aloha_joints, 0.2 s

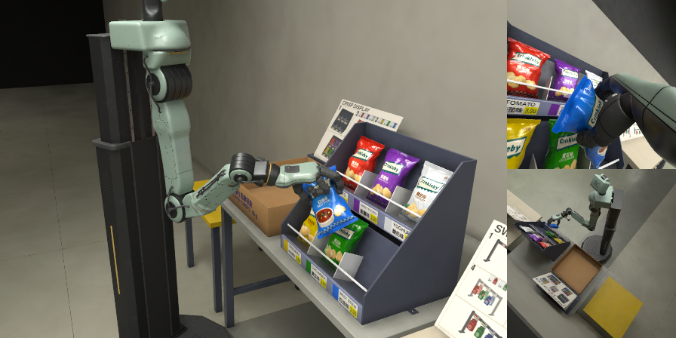R joints 6 -1 133 45 -69 -17, 565 133 1031, 41 51 -76, 75 29 60, 71, tips 20 11 149, 31 101 150, 9 102 150, -13 49 78. Torso joints 620. Base. Camera 1146 -1014 1562, -56 76 -33, 81 59 -1
[0.113, -0.015, 2.316, 0.792, -1.201, -0.304, 0.62, 0.020, 0.011, 0.149, 0.031, 0.101, 0.150, 0.009, 0.102, 0.150, -0.013, 0.049, 0.078, 0.620, 0.000, 0.000, 0.000]

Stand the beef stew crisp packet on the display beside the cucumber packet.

[0.098, 0.035, 2.262, 0.585, -1.153, 0.027, 0.60, 0.019, 0.013, 0.149, 0.031, 0.100, 0.150, 0.009, 0.101, 0.150, -0.013, 0.049, 0.079, 0.620, 0.000, 0.000, 0.001]
